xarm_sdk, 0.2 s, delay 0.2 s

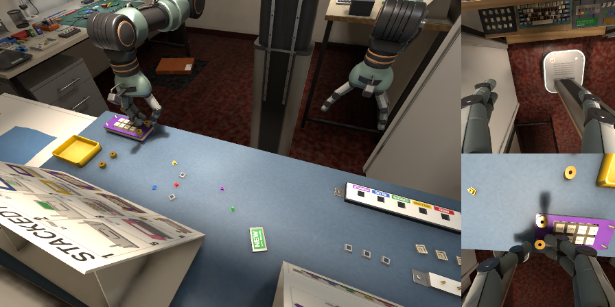R 380 -273 56, 0 0 -100, 13 -99 0, 20, tips 0 -19 145, 12 18 146, -12 18 146. L 173 263 62, -1 -1 -100, -13 -99 1, 126, tips 0 75 145, 12 -74 147, -12 -74 147. Base. Camera 757 152 471, -61 -27 -75, -37 93 -3
right.set_servo_cartesian([379.5, -272.7, 55.8, 179.8, 0.0, 7.4])
right.set_gripper_position(133)
right.move_thumb(0.0, -18.7, 145.0)
right.move_index(11.5, 18.1, 146.5)
right.move_middle(-11.5, 18.2, 146.2)
left.set_servo_cartesian([172.8, 263.2, 62.1, 179.6, 0.4, -7.5])
left.set_gripper_position(850)
left.move_thumb(0.0, 75.1, 145.4)
left.move_index(11.5, -74.1, 146.5)
left.move_middle(-11.5, -74.1, 146.5)
base.move(0.0, 0.0, 0.0)

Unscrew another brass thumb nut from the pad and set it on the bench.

right.set_servo_cartesian([382.6, -273.5, 54.6, 180.0, -0.2, -44.5])
right.set_gripper_position(136)
right.move_thumb(0.0, -18.3, 145.0)
right.move_index(11.5, 18.2, 146.4)
right.move_middle(-11.5, 18.3, 146.2)
left.set_servo_cartesian([172.8, 263.2, 62.2, 179.6, 0.4, -7.5])
base.move(-0.1, 0.0, 0.0)
